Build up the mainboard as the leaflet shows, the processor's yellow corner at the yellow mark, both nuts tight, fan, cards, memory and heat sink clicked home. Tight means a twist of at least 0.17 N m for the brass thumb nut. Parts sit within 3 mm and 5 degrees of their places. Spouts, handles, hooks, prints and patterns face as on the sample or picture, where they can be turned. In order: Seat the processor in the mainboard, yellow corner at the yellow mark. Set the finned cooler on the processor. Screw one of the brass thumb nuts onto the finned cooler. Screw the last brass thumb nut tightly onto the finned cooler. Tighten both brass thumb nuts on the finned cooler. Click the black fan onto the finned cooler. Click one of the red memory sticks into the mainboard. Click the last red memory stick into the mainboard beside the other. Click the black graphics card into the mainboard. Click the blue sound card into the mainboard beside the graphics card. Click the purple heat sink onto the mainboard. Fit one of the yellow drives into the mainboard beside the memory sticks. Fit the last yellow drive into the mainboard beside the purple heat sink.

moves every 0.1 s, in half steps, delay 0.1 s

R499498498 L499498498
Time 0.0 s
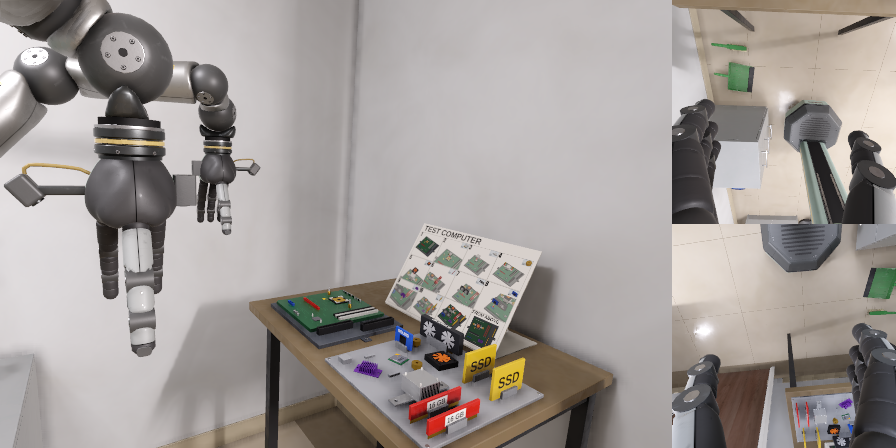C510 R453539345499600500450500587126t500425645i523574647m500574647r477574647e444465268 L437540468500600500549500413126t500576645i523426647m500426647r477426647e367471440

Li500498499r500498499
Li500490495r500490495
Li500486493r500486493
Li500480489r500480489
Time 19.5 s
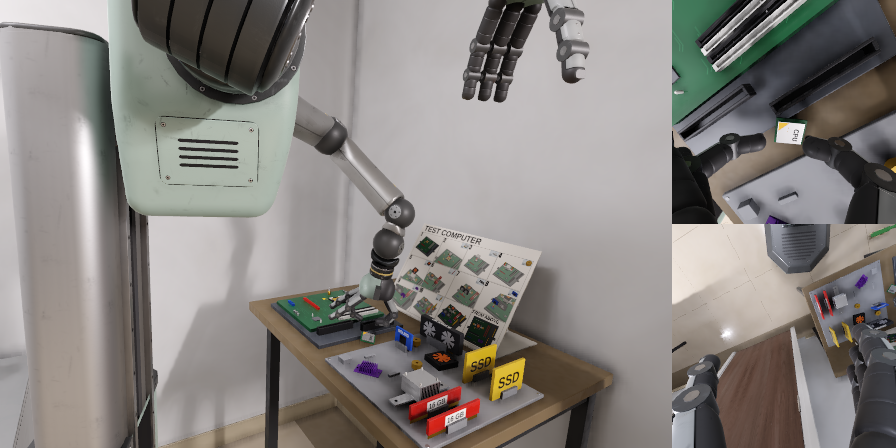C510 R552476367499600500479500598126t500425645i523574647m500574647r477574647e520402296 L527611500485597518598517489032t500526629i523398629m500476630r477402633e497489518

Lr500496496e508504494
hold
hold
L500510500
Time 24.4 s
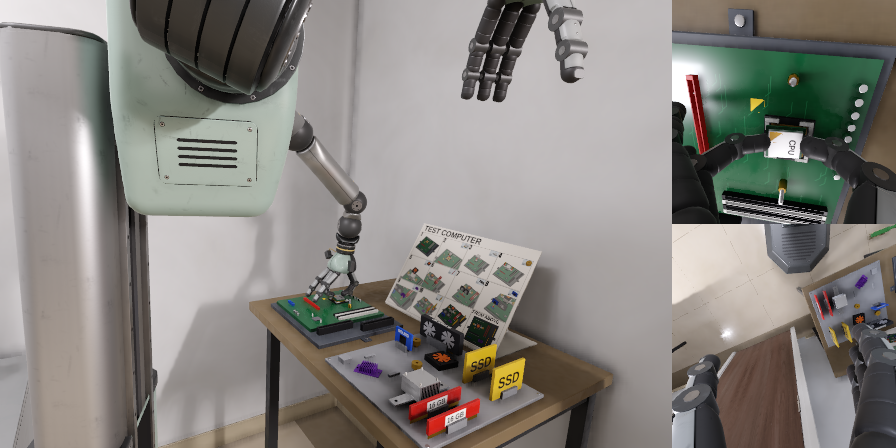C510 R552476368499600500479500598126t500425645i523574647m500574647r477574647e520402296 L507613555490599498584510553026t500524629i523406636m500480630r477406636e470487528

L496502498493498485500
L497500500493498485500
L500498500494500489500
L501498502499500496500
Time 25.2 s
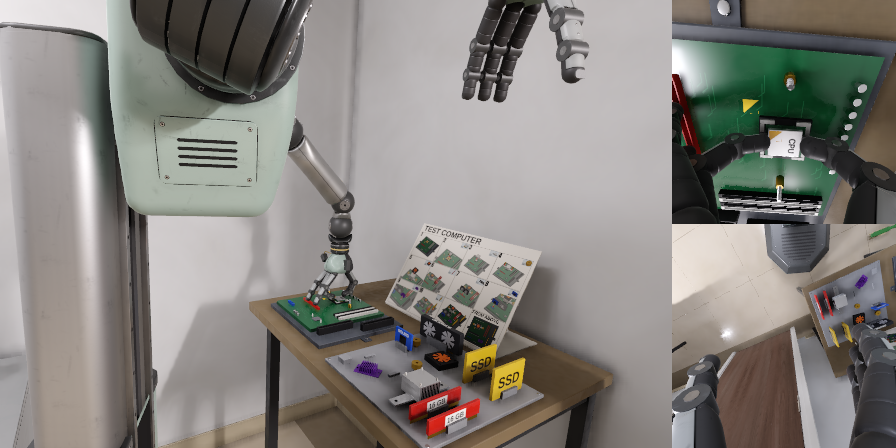C510 R552476367499600500479500598126t500425645i523574647m500574647r477574647e520402296 L507614555501600495585502553026t500523629i523404634m500480631r477406636e464486529

L499500498m500499499
Lt500502500
Lt500502500m500498500
Lt500504500m500497500
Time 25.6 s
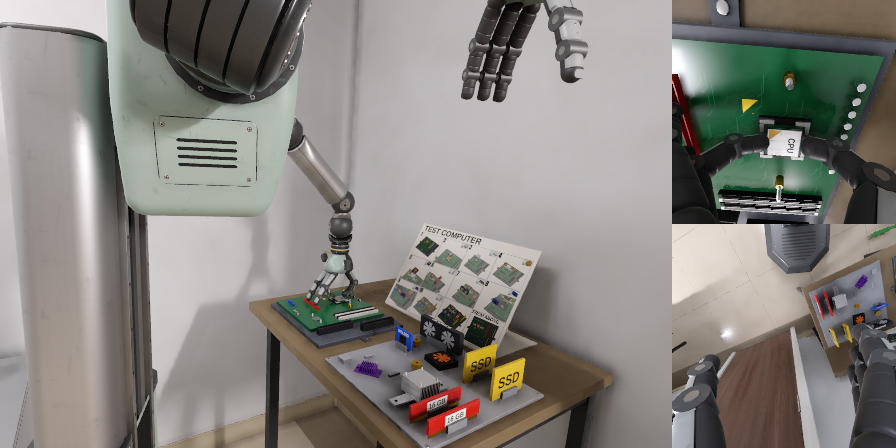C510 R552476368499600500479500598126t500425645i523574647m500574647r477574647e520402296 L507614555501600495585502553028t500525629i523404634m500479630r477405636e464486529

Lt500504500m500496500
hold
Li500502501
Li500503502m500499500
hold
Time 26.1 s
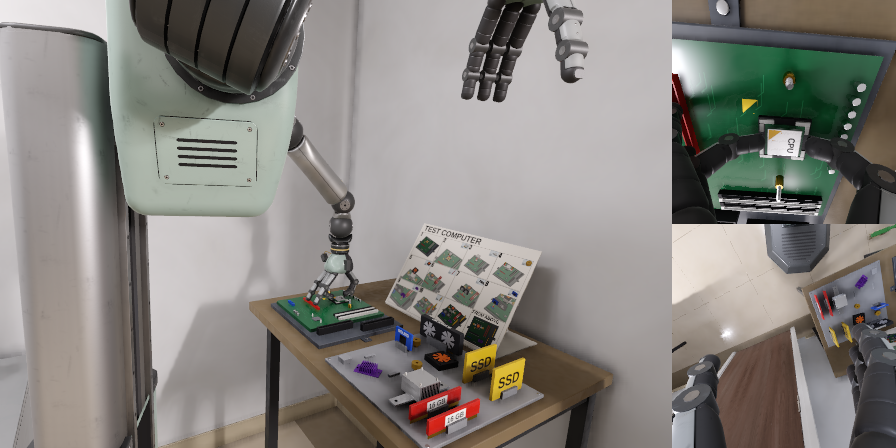C510 R552476368499600500479500598126t500425645i523574647m500574647r477574647e520402296 L507614555501600495585502553036t500529629i523404634m500475630r477405636e464486529

Li500503502
L498492497i500504502
L498484497
L499472498i500503502
L498464497i500497498m500499500r500497498
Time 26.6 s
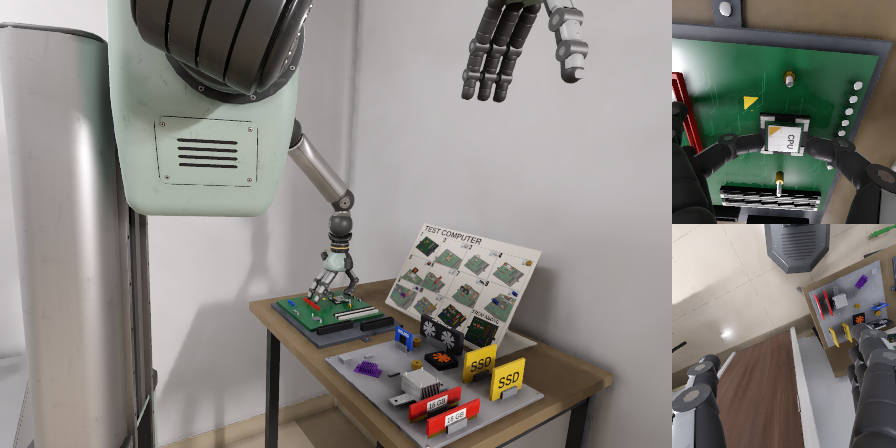C510 R552476368499600500479500598126t500425645i523574647m500574647r477574647e520402296 L507611555502600495585501553036t500529629i523408636m500475630r477406636e462485529

L498468497i500493496r500495496
L499478498i500492495r500494495
L499488498i500493495r500495496
Lt500499500r500496497
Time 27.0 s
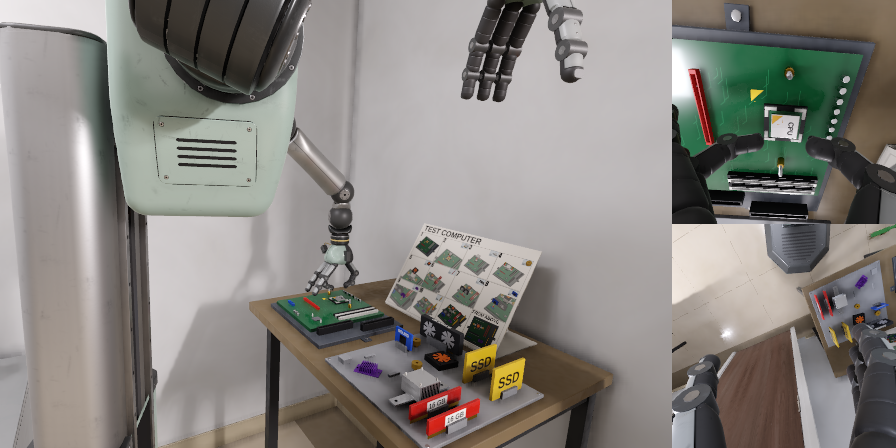C510 R552476368499600500479500598126t500425645i523574647m500574647r477574647e520402296 L507606555502600495585501553037t500529629i523400631m500474630r477400631e459482530

Li500498498
hold
Li500499499
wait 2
L498498497
hold
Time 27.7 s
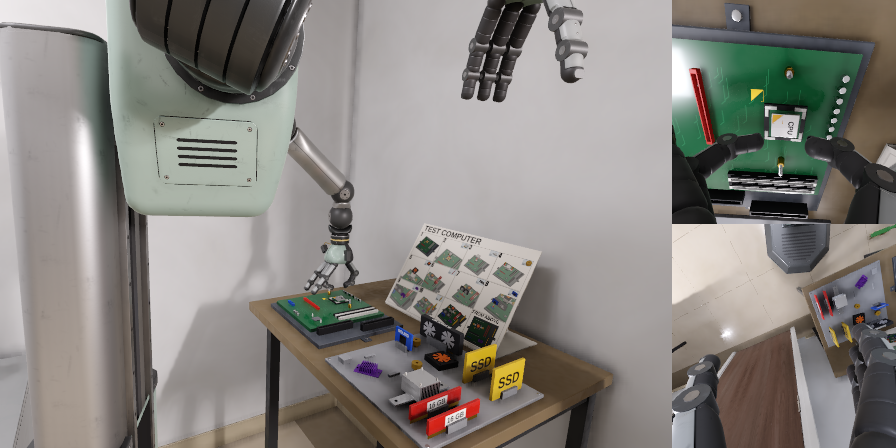C510 R552476368499600500479500598126t500425645i523574647m500574647r477574647e520402296 L507607555502600495585501553036t500528629i523398629m500474630r477398630e459482530

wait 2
Lt500502503m500498503
Lt500511511m500488510
Lt500529517m500471516
Lt500538515m500464514
Lt500533507m500469507
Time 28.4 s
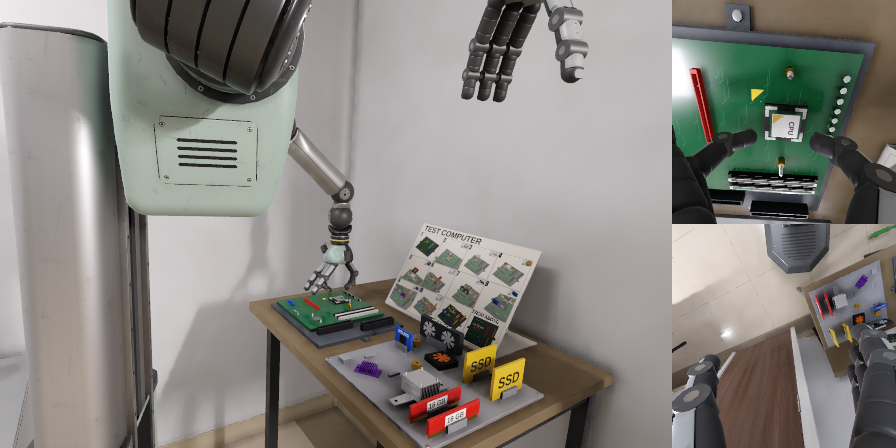C510 R552476368499600500479500598126t500425645i523574647m500574647r477574647e520402296 L507607555502600495585501553072t500544642i523398629m500455644r477398630e459482530

Lt500524500m500478501
Lm500489499
hold
Lt500502499
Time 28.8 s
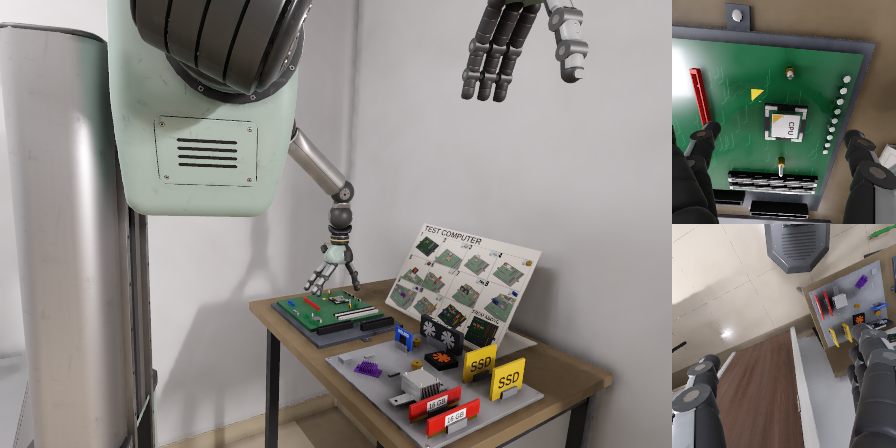C510 R552476368499600500479500598126t500425645i523574647m500574647r477574647e520402296 L507607555502600495585501553126t500575645i523398629m500426647r477398630e459482530

L498490497t500497500m500503500
L498478497t500494500m500507500
L505470481t500491500m500510500
L514466453t500490499m500510499
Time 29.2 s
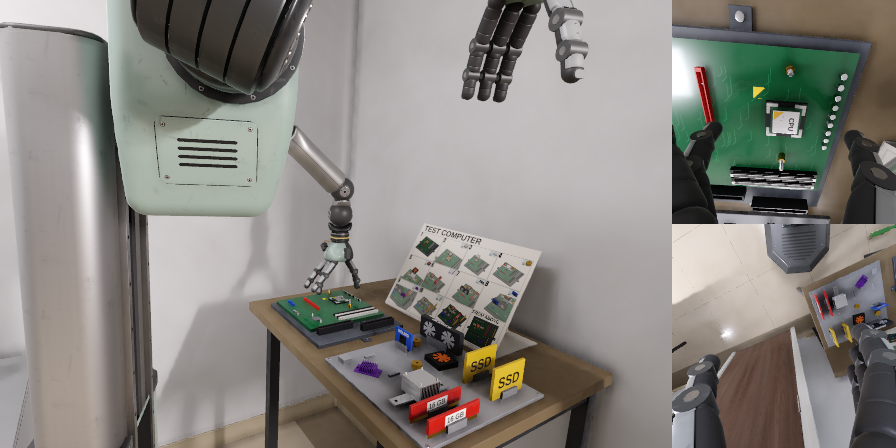C510 R552476368499600500479500598126t500425645i523574647m500574647r477574647e520402296 L508603554502600495585501553118t500569646i523398629m500433647r477398630e457481530

L524472426t500491499m500510499
L529482407t500492499m500510499
L534488397t500494500m500510500
L535494395t500494500m500511500
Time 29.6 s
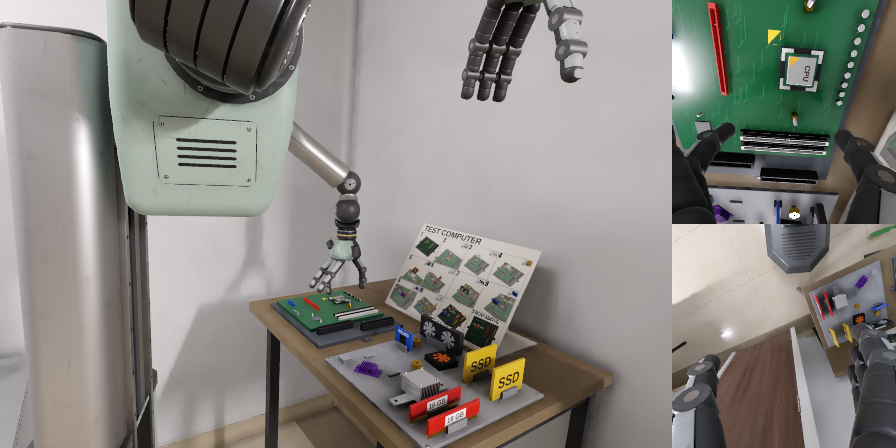C510 R552476368499600500479500598126t500425645i523574647m500574647r477574647e520402296 L514599535502600495585501553096t500559645i523398629m500446646r477398630e455480530

L534496397t500493500m500512500e537502499
L535496395t500492500m500512500
L534496397t500492500m500505500
L532498394t500491500m500505500
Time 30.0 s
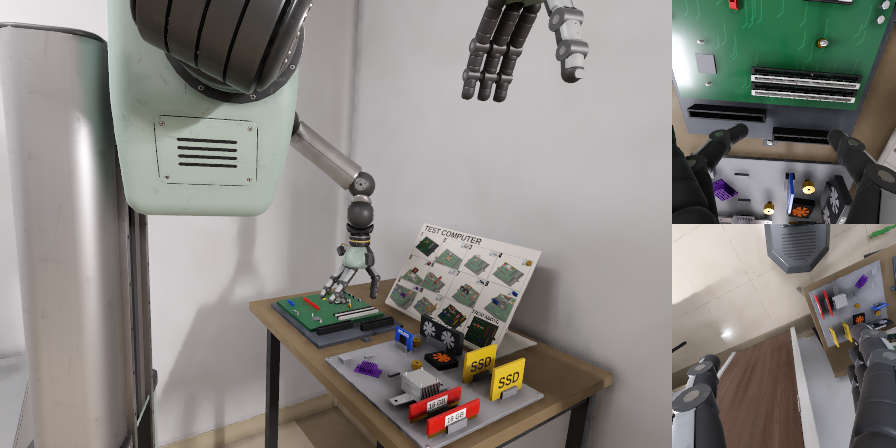C510 R552476368499600500479500598126t500425645i523574647m500574647r477574647e520402296 L522598513502600495585501553076t500552645i523398629m500458646r477398630e464481530

L535496395t500491500
L535498395t500491500
L534498397t500492500i500502502m500518498r500501501e580512479
L534496397503502500500t500503499i500499500m500501500r500500499
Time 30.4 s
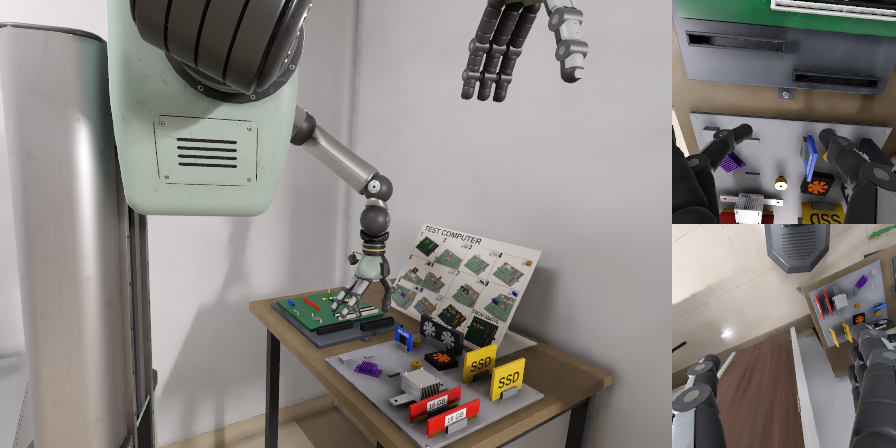C510 R552476368499600500479500598126t500425645i523574647m500574647r477574647e520402296 L530598490502600495585501553061t500543645i523398629m500464646r477398630e478484527

L535496395t500501499m500497500
L532498394503500500500t500498500
L533496393r500496496
L535496395501500502500t500497500r500496496e594516442
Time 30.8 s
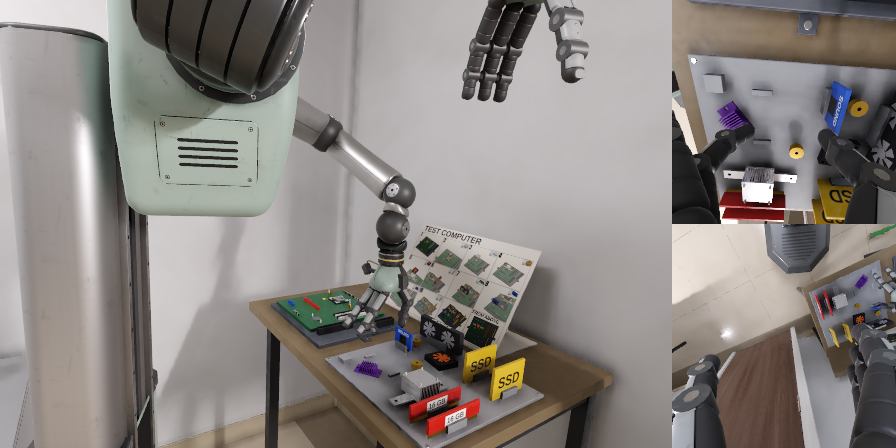C510 R552476368499600500479500598126t500425645i523574647m500574647r477574647e520402297 L538598468502600498585500553063t500542645i523398630m500462646r477401633e496488518

L535498395502500503500r500496496
L534500397
L533506399503502500500
L528512410
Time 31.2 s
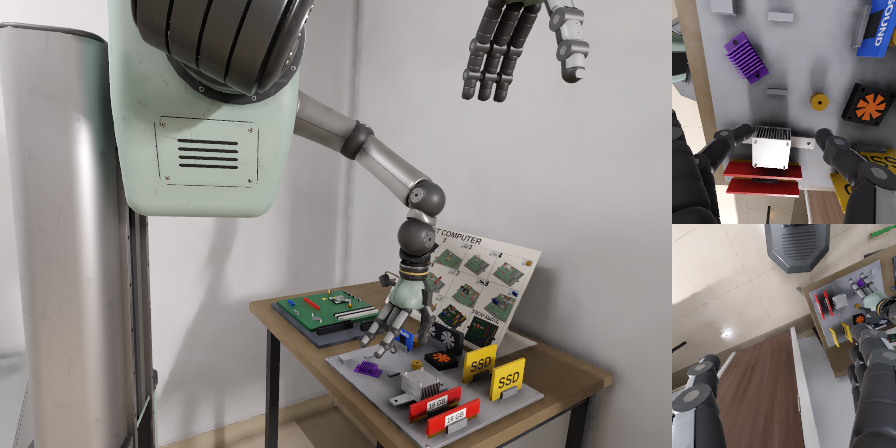C510 R552476367499600500479500598126t500425645i523574647m500574647r477574647e520402297 L546599445500600499585500552062t500541645i523399630m500461646r477402633e515492503

L520518431502500499500r500496496
L511522459
L503518488
L499508498500500500500
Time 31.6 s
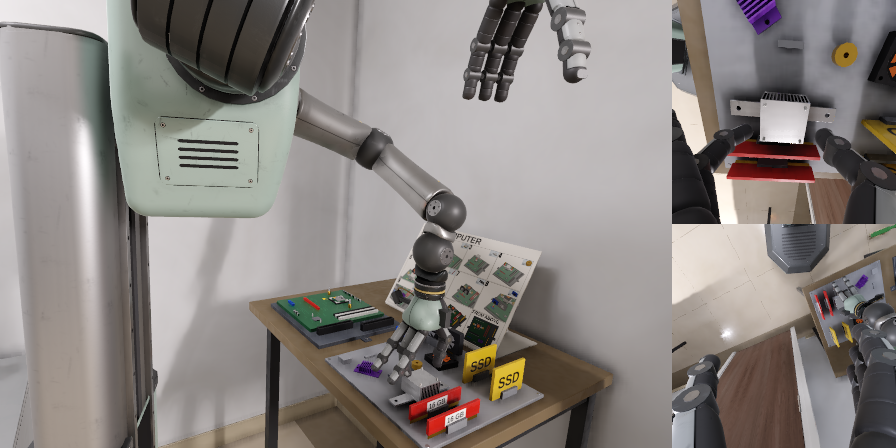C510 R552476367499600500479500598126t500425645i523574647m500574647r477574647e520402296 L550603435501600500585499552062t500541645i523399630m500461646r477402633e522497494

Lr500496496
L498498501
hold
hold
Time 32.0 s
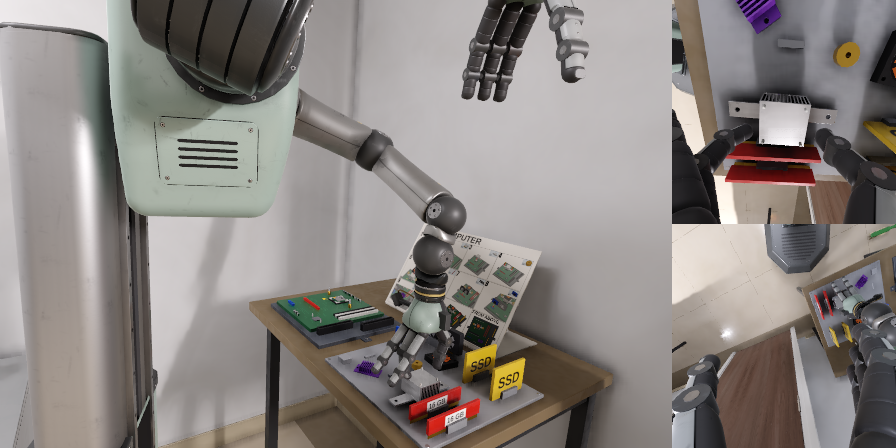C510 R552476367499600500479500598126t500425645i523574647m500574647r477574647e520402296 L549603436500600500585499552062t500541645i523399630m500461646r477402633e522497494

Lr500496496
L498498501
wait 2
Lr500496496
hold
L497500500
L497506500
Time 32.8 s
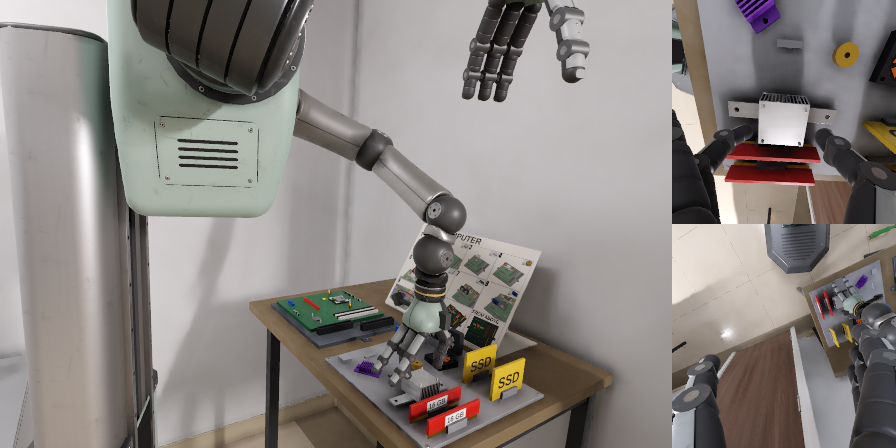C510 R552476367499600500479500598126t500425645i523574647m500574647r477574647e520402296 L550603436500600500585499552062t500541645i523399630m500461646r477403634e522497494

L496514501
L496520501r500496497
L496526501
L496524498500502500500
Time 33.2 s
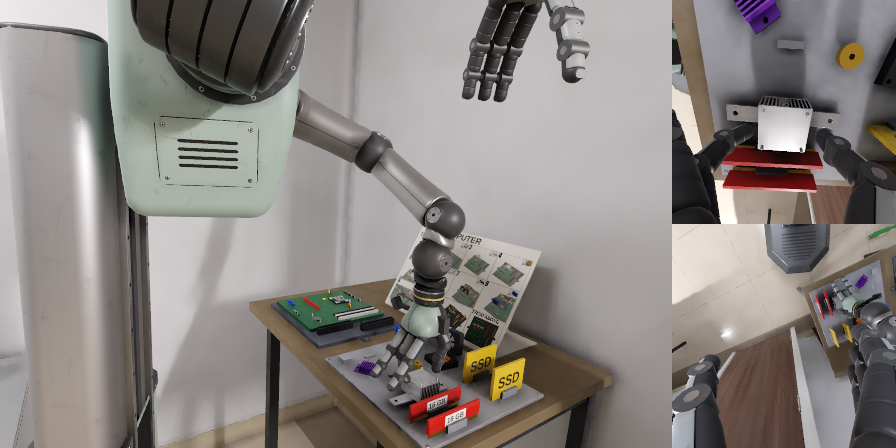C510 R552476367499600500479500598126t500425645i523574647m500574647r477574647e520402296 L549607436500600501585499552062t500541645i523399630m500461646r477402633e521499493

L496516498t500498500m500502500r500496496e504504492
L498506501t500495500m500505500
Lt500492500
Lt500495500m500505500
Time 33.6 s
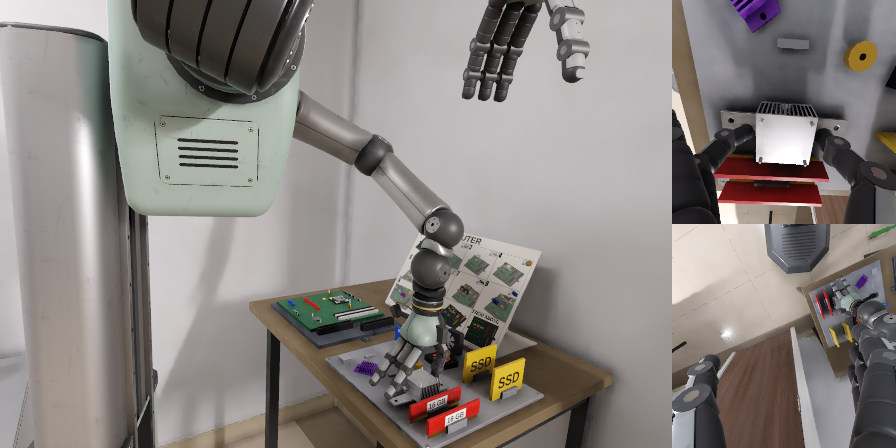C510 R552476367499600500479500598126t500425645i523574647m500574647r477574647e520402296 L549610436500600501586499552057t500539645i523399630m500464646r477401632e522500492

L499498498500502500500t500495500m500505500
Lt500501500
Lt500496499i500499499m500505499r500497497
L497496500t500492499i500502502m500511498r500499499
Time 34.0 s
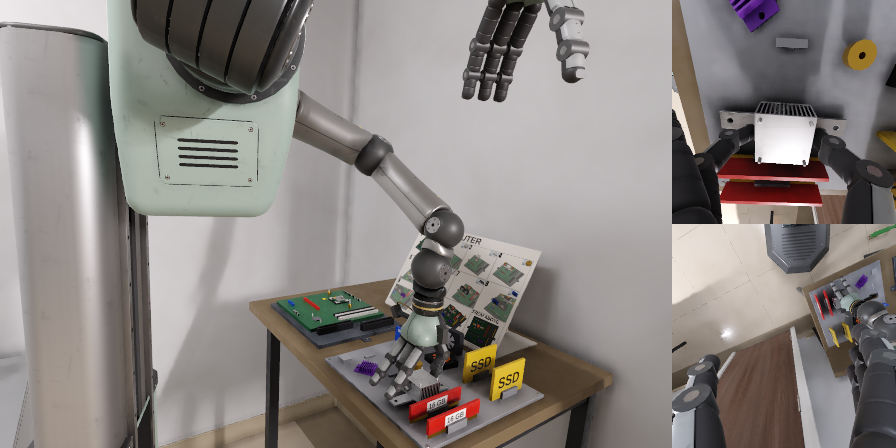C510 R552476367499600500479500598126t500425645i523574647m500574647r477574647e520402296 L549610436500600501586500551052t500536645i523399630m500466646r477402633e522500492

L497486500t500488498i500506505m500516497r500503502
L497472502500498500500i500508506r500505504
L492452516500492500500t500488497i500508506m500517496r500505504
L485438537500486500500i500507505r500503502
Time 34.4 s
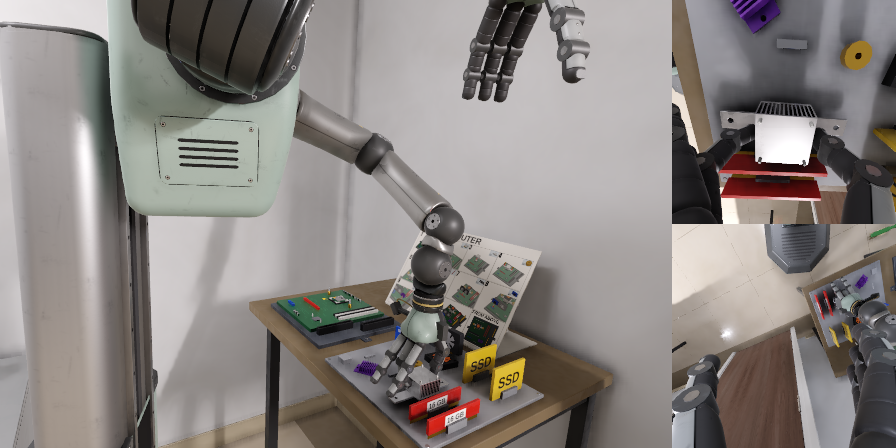C510 R552476367499600500479500598126t500425645i523574647m500574647r477574647e520402296 L549606436500600500585500552049t500534645i523405636m500468646r477408638e521497495

L476444564500476500500i500507504
L469460585500468500500t500488498i500507504r500502501
L465474595500464500500i500506503r500503502
L465484595500462500500i500506503r500504502e428480564
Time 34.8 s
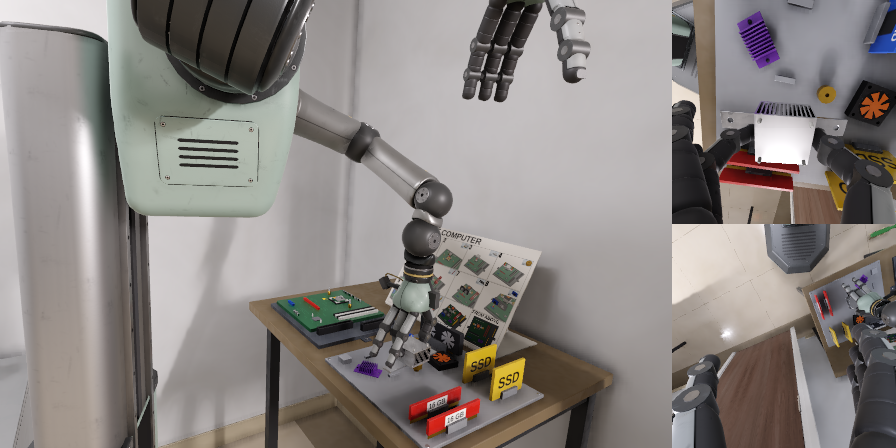C510 R552476367499600500479500598126t500425645i523574647m500574647r477574647e520402296 L544596451500600500574499568049t500534645i523414641m500467646r477411640e508491510

L467492594500462500500i500506503r500504502e427478556
L467494594500464500500i500506503
L465496595500464500500r500504502
L466496590500464500500
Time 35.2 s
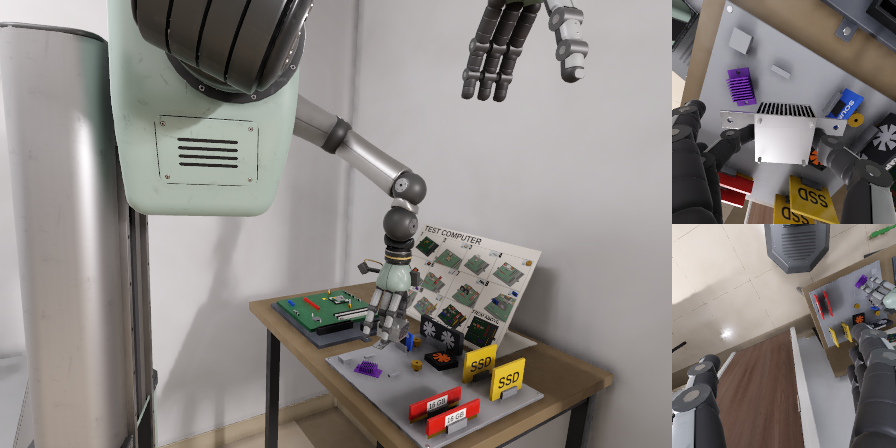C510 R552476368499600500479500598126t500425645i523574647m500574647r477574647e520402296 L536594473500600500551500586049t500534645i523420644m500467646r477415642e491487521

L467496594500462500500r500504502
L467496594500464500500
L464496594502464499500i500501500r500503501
L466494593502464499500
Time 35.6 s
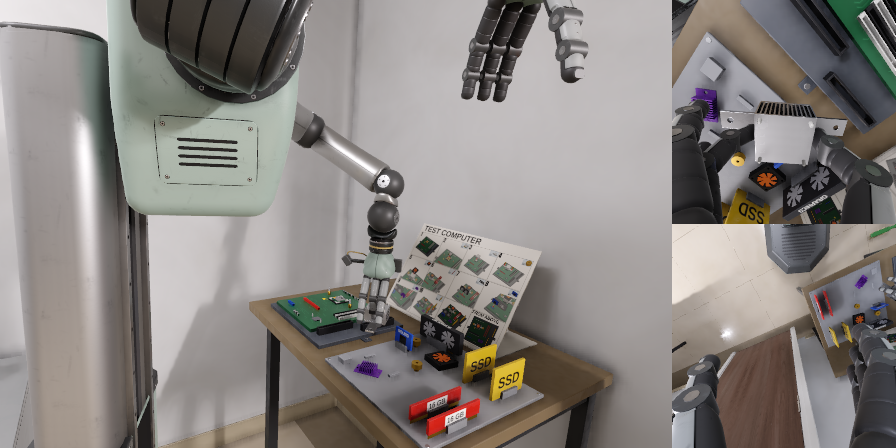C510 R552476368499600500479500598126t500425645i523574647m500574647r477574647e520402296 L529594494500600500525500597049t500534645i523422645m500467646r477419644e473484528

L467494591500464500500r500503501
L467494594500462500500
L467496591500462500500
L466496593502464499500
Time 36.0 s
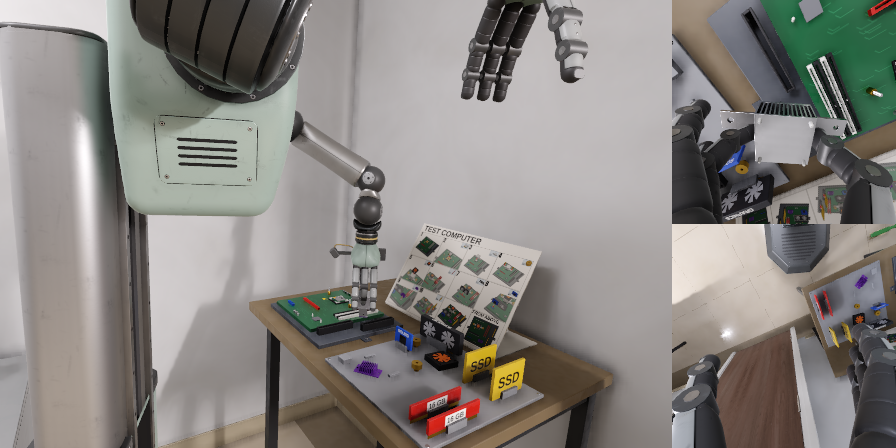C510 R552476368499600500479500598126t500425645i523574647m500574647r477574647e520402296 L522594514501600500497500600049t500534645i523423645m500467646r477422645e460481530

L466494593503464500500
L466494593500462500500
L467498594500462500500
L466502593502464499500
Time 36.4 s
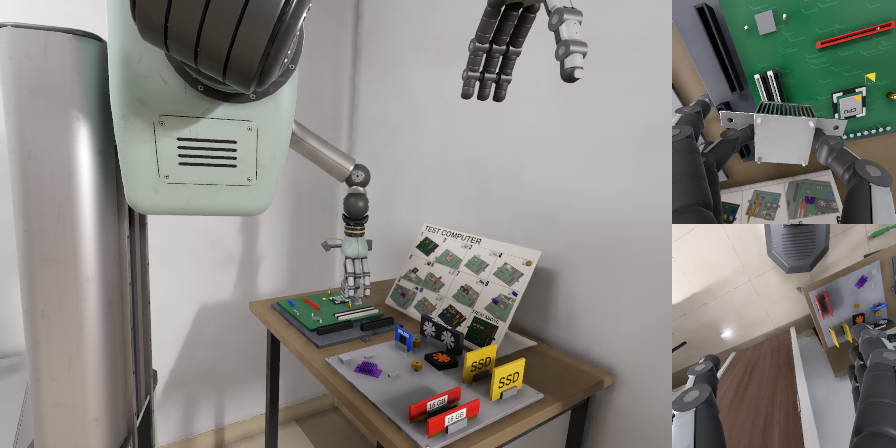C510 R552476368499600500479500598126t500425645i523574647m500574647r477574647e520402296 L514593535500600500469500595049t500534645i523423645m500467646r477422645e453479530

L469508585502466499500
L472514575500470500500
L484520545500482500500
L492522516
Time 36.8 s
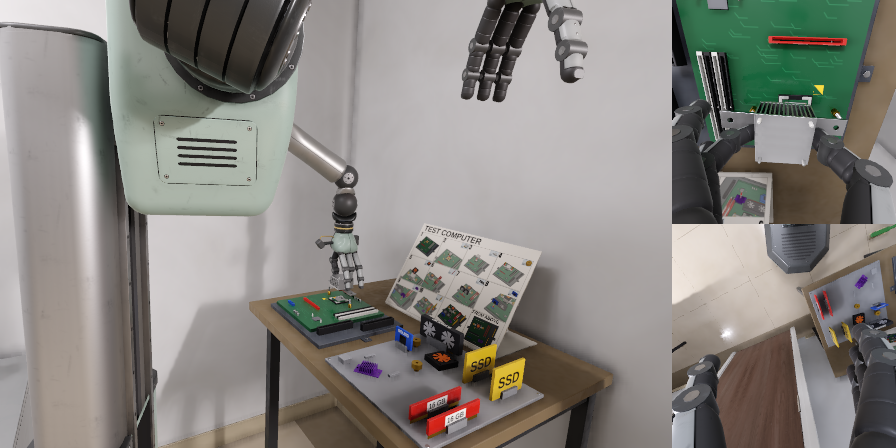C510 R552476368499600500479500598126t500425645i523574647m500574647r477574647e520402296 L508596553501600500448501585049t500534645i523423645m500467646r477422645e453480530

L497512500503498500500
hold
L498496497
hold
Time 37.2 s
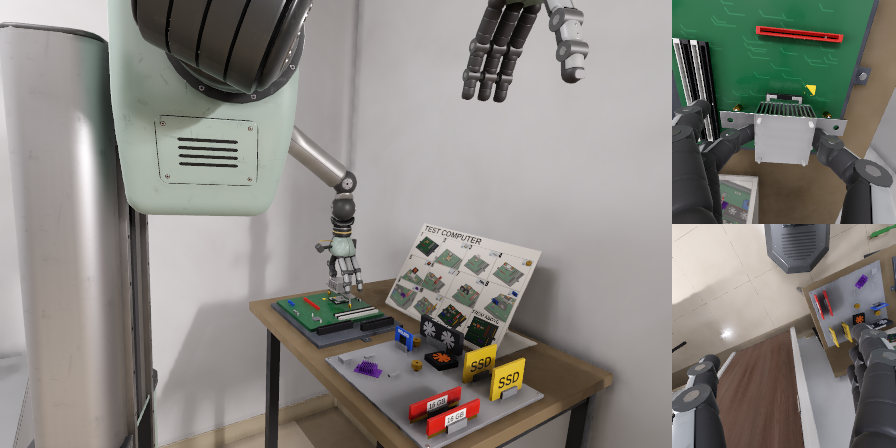C510 R552476368499600500479500598126t500425645i523574647m500574647r477574647e520402296 L508599554500600501446500584049t500534645i523423645m500467646r477422645e454481530

hold
hold
L499498496500502497500
L499500496
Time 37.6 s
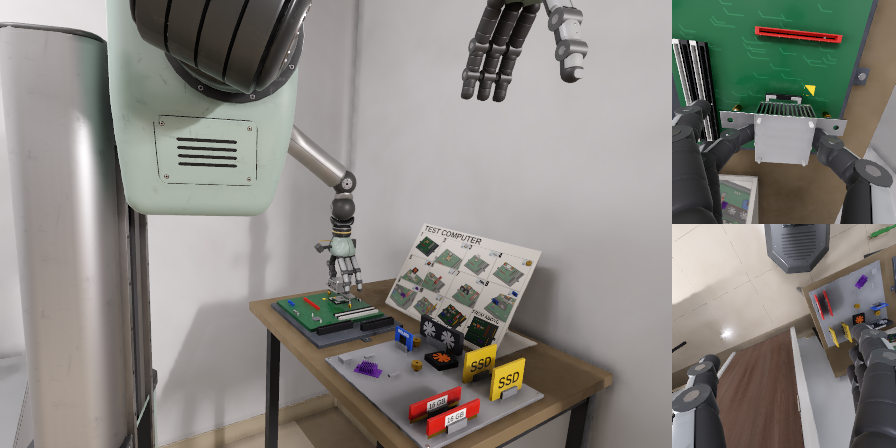C510 R552476368499600500479500598126t500425645i523574647m500574647r477574647e520402296 L508599554501600501446500584049t500534645i523423645m500467646r477422645e453481530

hold
L498500497
L498504497
L498508497
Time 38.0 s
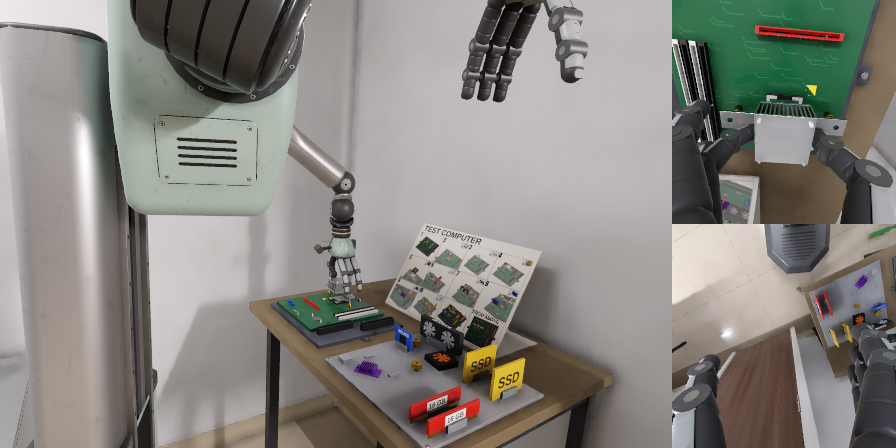C510 R552476368499600500479500598126t500425645i523574647m500574647r477574647e520402296 L508600554502600501447500585049t500534645i523423645m500467646r477422645e453481530

L499506498
L499506498
L499506498
L498506497
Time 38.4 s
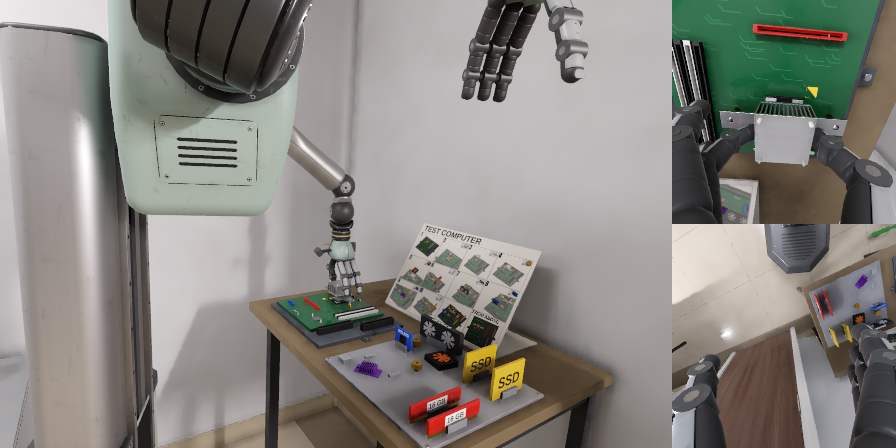C510 R552476368499600500479500598126t500425645i523574647m500574647r477574647e520402296 L508603554502600501447500585049t500534645i523423645m500467646r477422645e455482530

L498506497
L499506498
L500506497
L499496498
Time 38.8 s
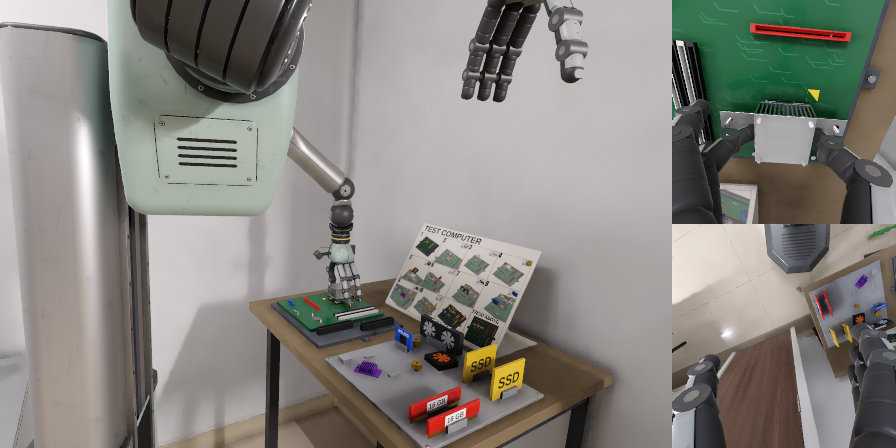C510 R552476368499600500479500598126t500425645i523574647m500574647r477574647e520402296 L507604554502600501447500585048t500534645i523423645m500467646r477422645e455483530

hold
hold
hold
hold
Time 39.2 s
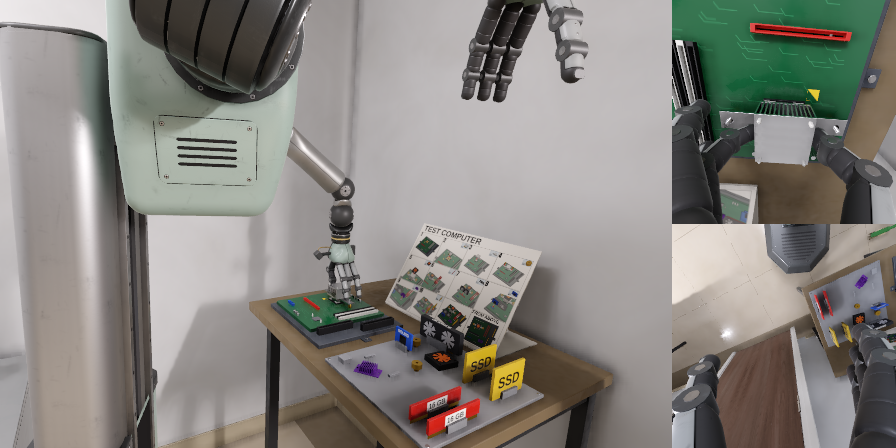C510 R552476368499600500479500598126t500425645i523574647m500574647r477574647e520402296 L508604554502600501447500585049t500534645i523423645m500467646r477422645e455483530

hold
L499498496t500490498m500515497
Lt500496499m500506499
Lt500501500m500499500
L499498498
Lt500501500m500499500
hold
Lt500503500i500498499m500498500r500498499
Lt500506500i500493497m500495500r500493497
Lt500506500i500487493r500486493
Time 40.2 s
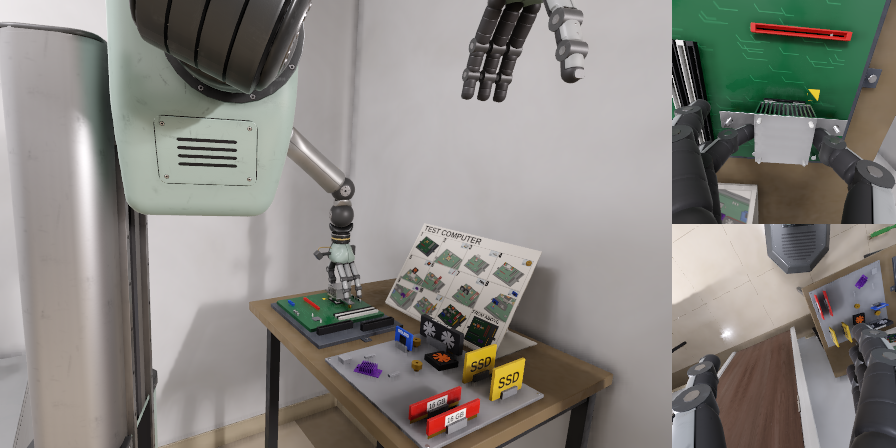C510 R552476368499600500479500598126t500425645i523574647m500574647r477574647e520402296 L508604554502600501447500585056t500537645i523420644m500464646r477420644e455483530

Lt500504500i500486492m500497500r500486492
Lt500501500i500487491r500487491
L498488497i500489492r500490492
L499476496i500492494r500491493
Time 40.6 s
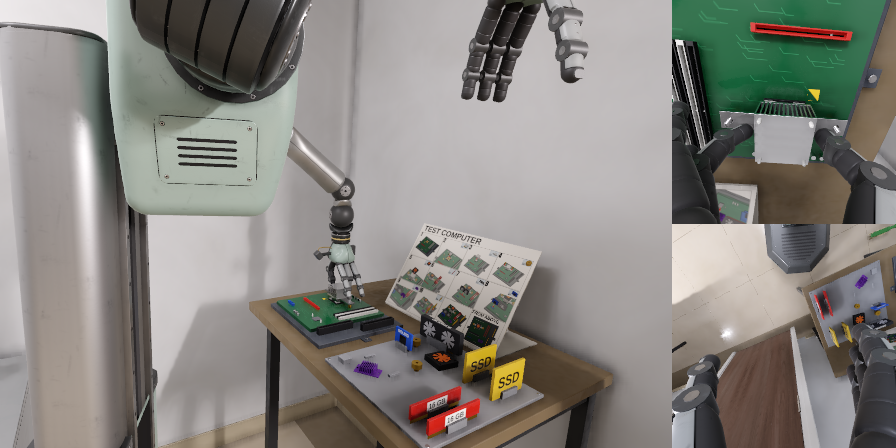C510 R552476368499600500479500598126t500425645i523574647m500574647r477574647e520402296 L508604554502600501447500585062t500541645i523405635m500461646r477404635e455483530

L506462485502504499500i500495496r500494495
L511454466500510500500i500496497r500496497
L525460440500518500500
L536474419500524500500t500499500i500497498m500501500
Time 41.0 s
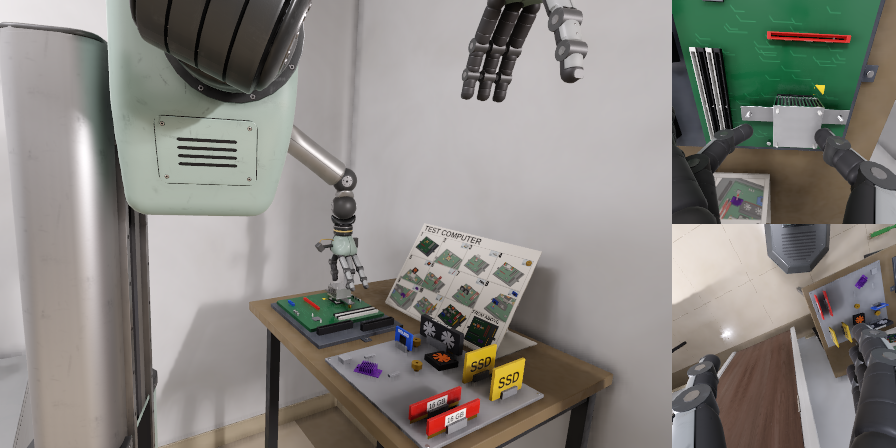C510 R552476368499600500479500598126t500425645i523574647m500574647r477574647e520402296 L511596547502600501454500589062t500541645i523399630m500461646r477397629e452480530

L540488408500526500500t500496500i500499499m500504500
L544494403500528500500t500492500m500508500
L544500403501528502500t500489500m500511500
L544502403500528500500t500488500m500511500
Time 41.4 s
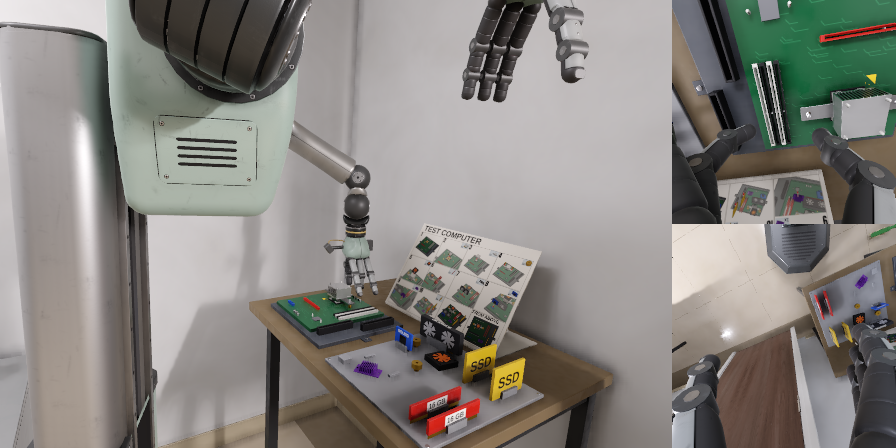C510 R552476368499600500479500598126t500425645i523574647m500574647r477574647e520402296 L521594527502600501473499596049t500535645i523398629m500468646r477397629e458482530

L542504404500528500500t500491498i500501501m500514497r500501501
L541504403500528500500t500499500i500499500m500500501r500500499e564516491
L542504404498528501500t500499500m500500501e567514488
L544502403498528501500t500491498i500501501m500513497r500501500e575518482
